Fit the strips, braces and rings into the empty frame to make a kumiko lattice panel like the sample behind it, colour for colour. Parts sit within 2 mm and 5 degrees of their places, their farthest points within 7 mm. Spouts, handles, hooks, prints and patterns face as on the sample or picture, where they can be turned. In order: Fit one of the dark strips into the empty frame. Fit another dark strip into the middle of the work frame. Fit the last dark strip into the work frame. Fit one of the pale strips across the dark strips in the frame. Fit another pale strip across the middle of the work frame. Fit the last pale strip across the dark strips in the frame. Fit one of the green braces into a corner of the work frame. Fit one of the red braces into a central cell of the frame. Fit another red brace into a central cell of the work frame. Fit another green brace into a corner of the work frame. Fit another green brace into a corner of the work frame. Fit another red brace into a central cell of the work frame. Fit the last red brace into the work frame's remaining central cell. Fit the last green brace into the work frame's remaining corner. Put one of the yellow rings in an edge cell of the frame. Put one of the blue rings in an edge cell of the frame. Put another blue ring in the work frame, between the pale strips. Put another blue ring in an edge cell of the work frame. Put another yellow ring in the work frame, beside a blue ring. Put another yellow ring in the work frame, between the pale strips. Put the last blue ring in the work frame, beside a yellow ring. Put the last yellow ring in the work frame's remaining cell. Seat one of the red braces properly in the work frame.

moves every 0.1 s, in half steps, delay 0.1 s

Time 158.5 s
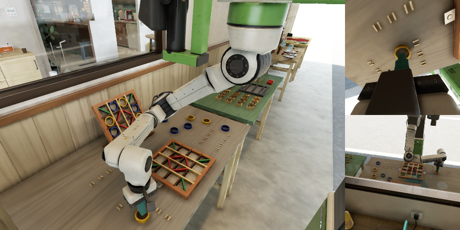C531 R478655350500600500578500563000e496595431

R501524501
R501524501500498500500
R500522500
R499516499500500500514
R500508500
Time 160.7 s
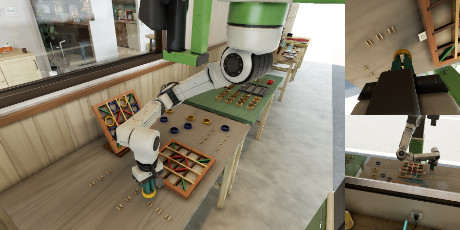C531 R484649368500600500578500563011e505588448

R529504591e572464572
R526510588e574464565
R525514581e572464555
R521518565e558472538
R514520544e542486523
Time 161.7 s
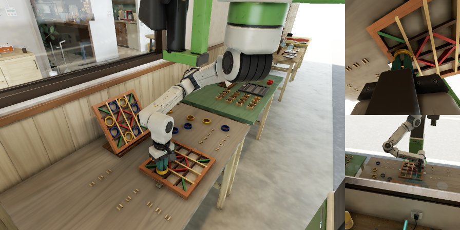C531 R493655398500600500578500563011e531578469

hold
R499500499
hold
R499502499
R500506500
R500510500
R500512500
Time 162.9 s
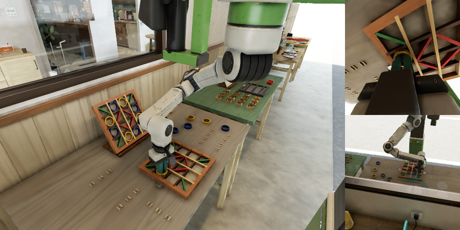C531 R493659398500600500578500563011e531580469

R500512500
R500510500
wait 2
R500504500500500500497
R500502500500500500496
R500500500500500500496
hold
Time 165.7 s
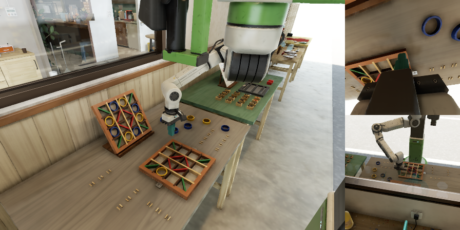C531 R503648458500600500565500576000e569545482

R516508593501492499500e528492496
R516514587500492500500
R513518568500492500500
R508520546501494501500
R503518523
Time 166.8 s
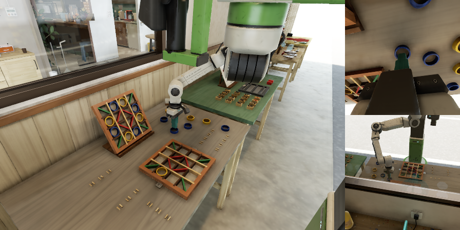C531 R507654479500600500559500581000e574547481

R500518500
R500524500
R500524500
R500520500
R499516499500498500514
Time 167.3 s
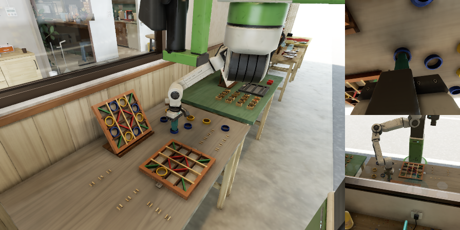C531 R507660479500600500559500581000e573550481

R500510500
R500504500500500500500
hold
hold
hold
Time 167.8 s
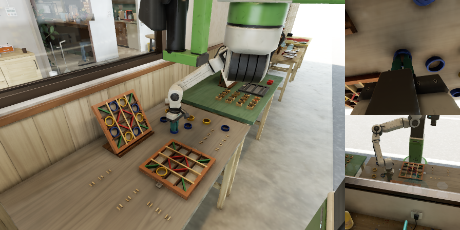C531 R507661479500600500559500581011e572552480

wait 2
R500472500
R500448497
R505448480
R510462460
R517472436e516482498
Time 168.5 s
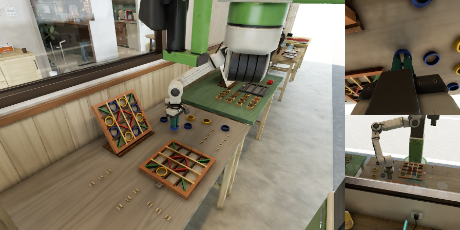C531 R508653476500600500559500581011e574544481

R519478419
R520486409
R522492408
R522498408
R522502410e497528497
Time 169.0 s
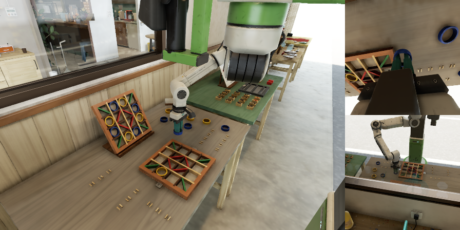C531 R513649454500600500559500581011e576543481

R520508412
R518514418
R514520436
R510522457
R505520477
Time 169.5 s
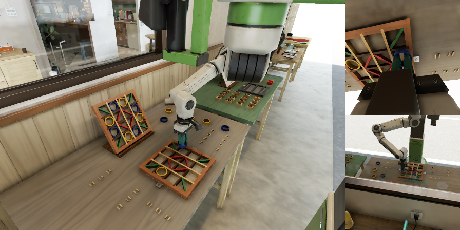C531 R517651435500600500559500581011e574552480

R503514491
hold
R501502501
hold
hold
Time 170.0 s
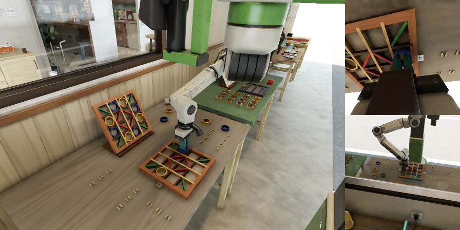C531 R518655432500600500559500581011e573555480

hold
R500500500
R500502500
R499506499
R499510499
R500512500
R500512500
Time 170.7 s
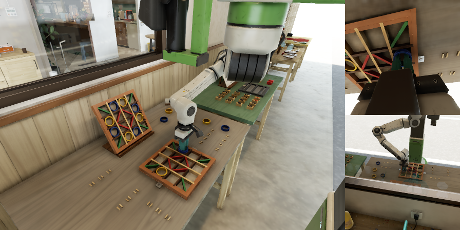C531 R518657432500600500559500581011e572557479

R500512500
R500512500
R500512500
R500512500e504514496
R500512500
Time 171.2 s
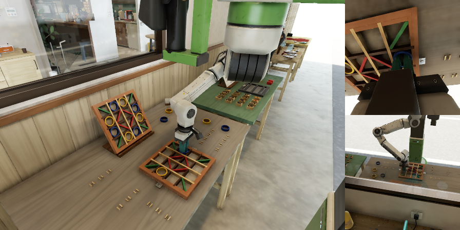C531 R518660432500600500559500581011e572559479

R500510500
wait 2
R500504500500500500497
R500500500
R500500500500500500496
R500500500500500500504
R500500500500500500505
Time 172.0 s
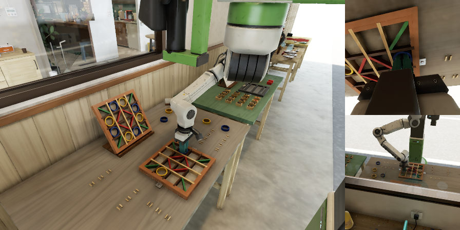C531 R518660432500600500559500581004e572559479

R500496500
R500476500
R500456503500500500490
R503454520500504500500
R507464542500506500500e530456501
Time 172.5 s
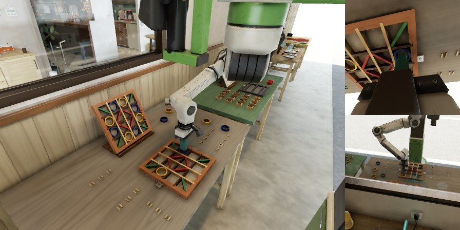C531 R518653434500600500559500580000e574553480

R512474566500508500500e544452498
R515480586500510500500
R515488594500512500500
R517492596500512500500
R516496593500512500500e534472491
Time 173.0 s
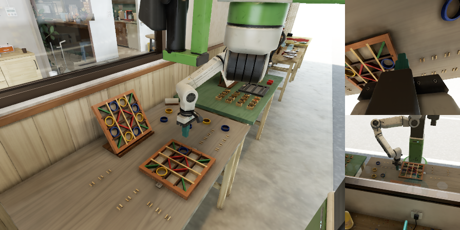C531 R522648456500600500567500575000e584540479

R516500593500512500500e532488489
R515502594500512500500
R515504594500510500500
R515506592500510500500
R515514583500510500500
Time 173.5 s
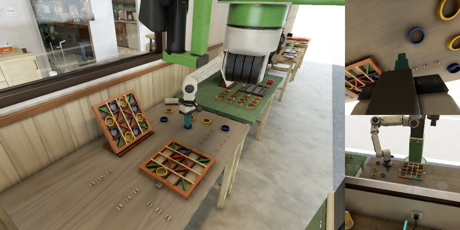C531 R526649481500600499574500567000e590539477

R512518566501510501500
R508520544501508501500
R505518521
R502514507
R500508500
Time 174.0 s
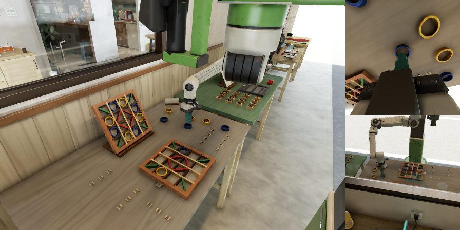C531 R528654491500600500578500563000e590543476

hold
R500500500
hold
R500500500
R500508500
R500518500
R500524500
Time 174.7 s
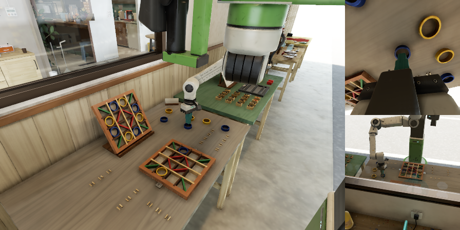C531 R528656491500600500578500563000e590545476

R500524500
R500522497
R500516500500500500514
R500508500
R500504500
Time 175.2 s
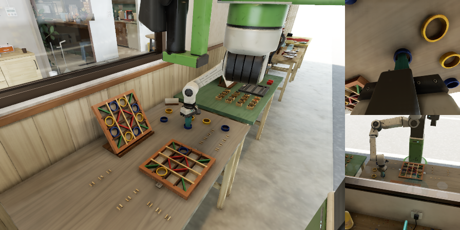C531 R528661491500600500578500563000e588548476

hold
hold
hold
hold
hold
R500472500
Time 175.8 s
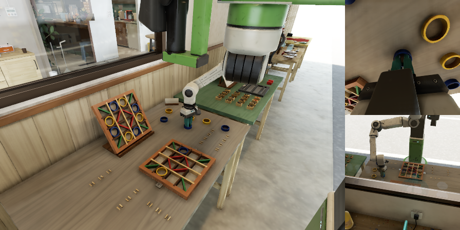C531 R528661491500600500578500563011e588549476

R498448496
R491448480
R481462459e494476503
R466472437e482482508
R458476422e471488511
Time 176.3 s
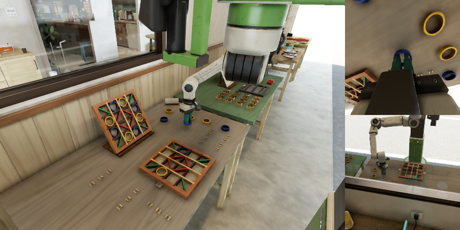C531 R526652487500600500578500563011e589541477

R455486413e462494514
R454492412e454506514
R455498411e449518513
R455498411e445524511
R454498412
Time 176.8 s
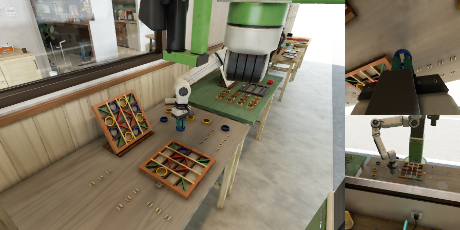C531 R513648462500600500578500563011e576542481

R454500412
R455500413
R457500412e425540500
R454500412e425544498
R454504412e419548492
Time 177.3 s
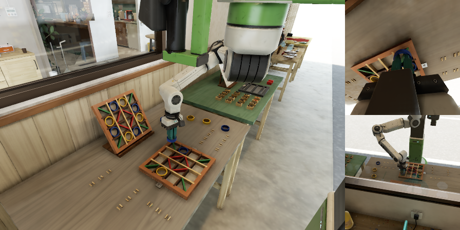C531 R501649439500600500578500563011e557552482

R457510415e416548486
R460514420e419548481
R470518438e436544478
R479522458
R490518479
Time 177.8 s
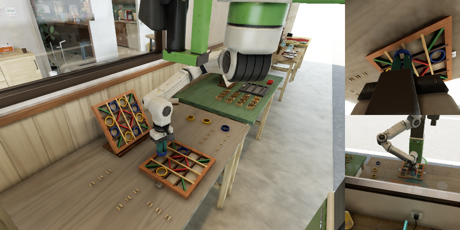C531 R491652420500600500578500563011e541561479

R496514493500500500500
R500508500
hold
hold
hold
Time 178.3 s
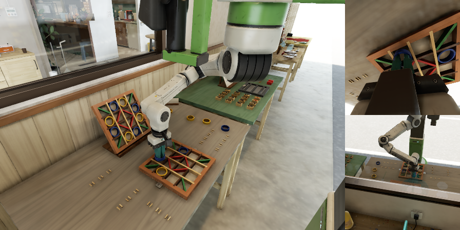C531 R490655418500600500578500563011e538565477

R500500500
hold
R500504500
R500508500
R500512500
R500512500
R500510500
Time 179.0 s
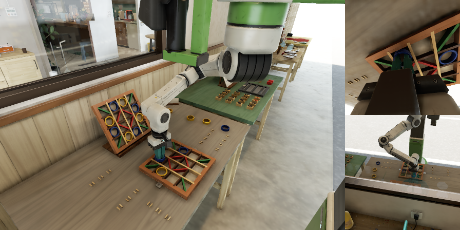C531 R490657418500600500578500563011e538565477

R500512500
R500512500
R500514500
R500514500
R500512500
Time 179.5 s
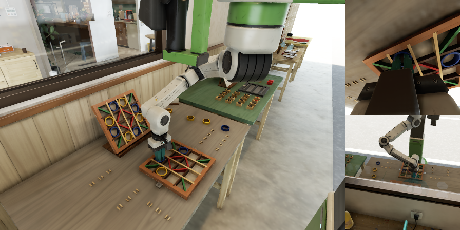C531 R490660418500600500578500563011e538567476

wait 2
R500504500500500500497
R500500500
R500500500500500500496
R500500500500500500504
hold
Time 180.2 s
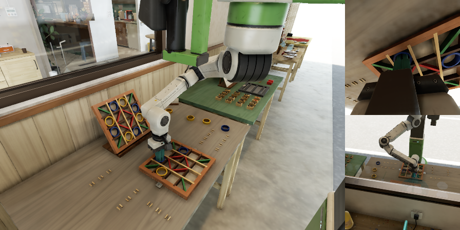C531 R490660418500600500578500563004e537567476

R500496500
R500476500
R502456504500500500495e507476510
R502454524e522468515
R501464548e533462518
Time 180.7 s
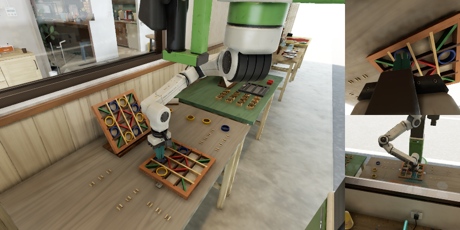C531 R490653420500600500577500563005e539563478

R499474576e547454520
R500480599e557452518
R501486609e558456514
R503492610e553466509
R501498609
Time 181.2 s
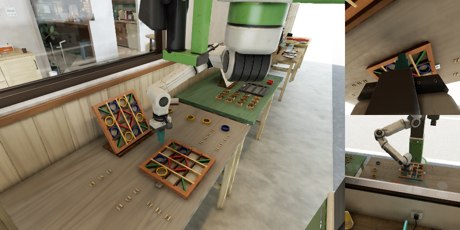C531 R490648442500600500578500563000e550553482

R501500609
R501500609
R503500607
R501500609
R501500609
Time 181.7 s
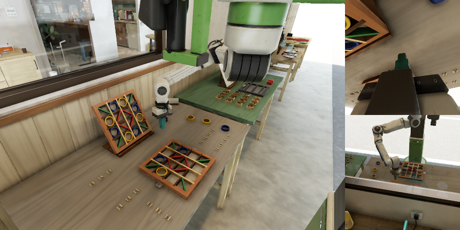C531 R490648474500600500578500563000e561548482

R501500609e511516497
R503502607e506518497
R503510605
R500514596
R500518575
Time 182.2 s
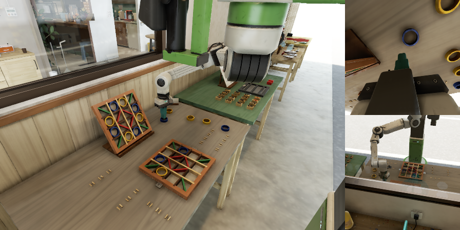C531 R491650500500600500578500563000e561551482

R501520551
R499518524
R499514507
hold
R500502500
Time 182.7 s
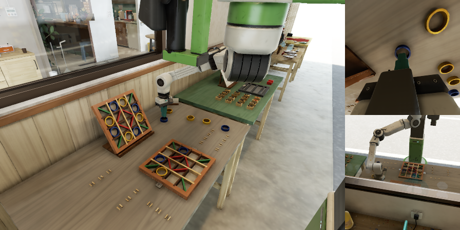C531 R491654509500600500578500563000e558556481

hold
hold
R501508499
R501518501
R500524500
R501524499
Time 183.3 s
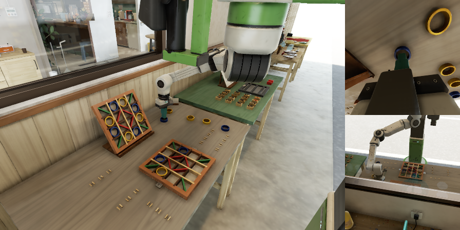C531 R491657509500600500578500563000e557558481

R501522499
R500516500500500500514
R499510499
hold
hold
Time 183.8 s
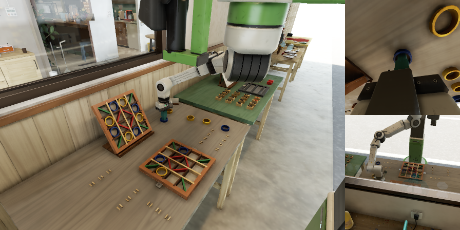C531 R491661509500600500578500563003e556561480

hold
hold
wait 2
R500474500
R503450497
R509446479
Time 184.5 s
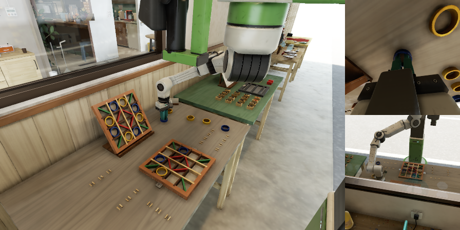C531 R491658509500600500578500563011e558558481

R517460456
R528470430
R536478410
R540486400
R541492399
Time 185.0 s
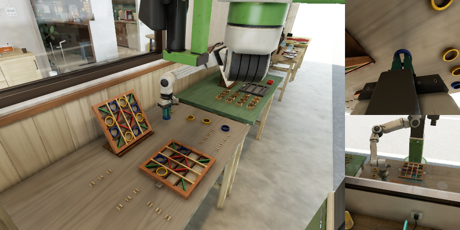C531 R496649495500600500578500563011e567550482

R540496400
R540498400e530492495
R539500399e527498495
R541500399e521500495
R540500400e518506495
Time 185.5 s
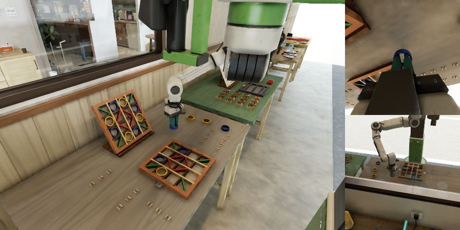C531 R508648465500600500578500563011e577545480

R540500400e515512495
R540500400e508520494
R540498400e508526494
R540498400e504534493
R539500401e501542493
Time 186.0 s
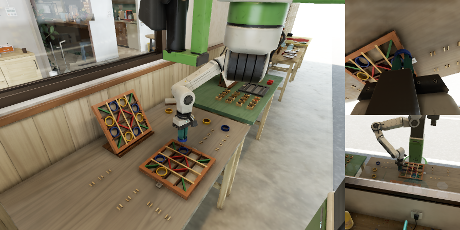C531 R519648439500600500578500563011e580551479

R540502400e497554489
R540504400e494564486
R537508403e490572482
R536514410e487576476
R528518430e488566478
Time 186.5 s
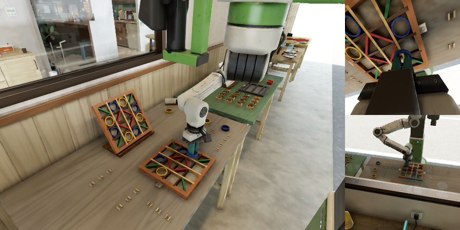C531 R529650413500600500578500563011e578569474

R519520451
R509520476
R503516491
R501508499
hold
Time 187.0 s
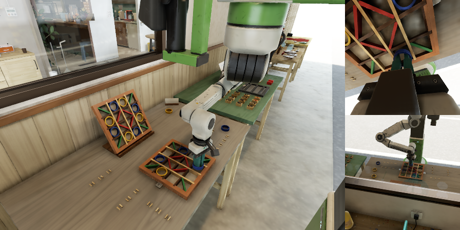C531 R533655404500600500578500563011e577576472

hold
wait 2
R499502501
R499506501
R500508500
R501510499
